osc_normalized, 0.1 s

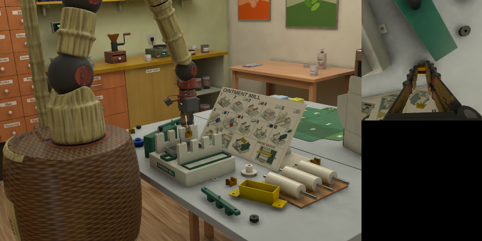R 500 168 740, 0 0 -100, 11 99 0, 19. Base. Camera -219 -1152 1254, 44 85 -28, 88 -47 -6

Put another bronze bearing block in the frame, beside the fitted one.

[-0.015, -0.014, 0.108, -0.001, 0.001, 0.021, 0.87, 0.000, 0.000, 0.000]
